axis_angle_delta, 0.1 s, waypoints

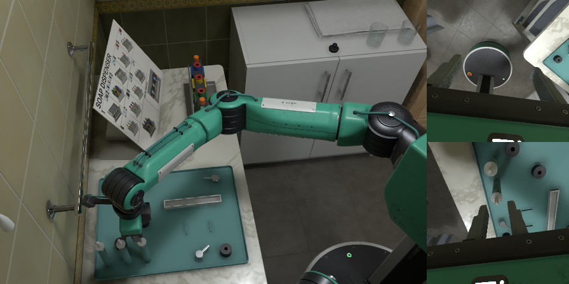R 690 -449 194, 0 -1 -100, -46 -89 1, 31. L 578 -18 361, 0 0 -100, 0 -100 0, 110. Base. Camera 793 47 1175, -34 -50 -79, -83 56 0

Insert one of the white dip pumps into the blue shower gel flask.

right position: -0.2 0.4 -4.0; rotation: 0.10 -0.41 -0.90 0.4; gripper: 3.2
left position: 0.0 0.1 0.0; rotation: -0.93 -0.35 0.08 0.1
base: 0.0 0.0 0.0
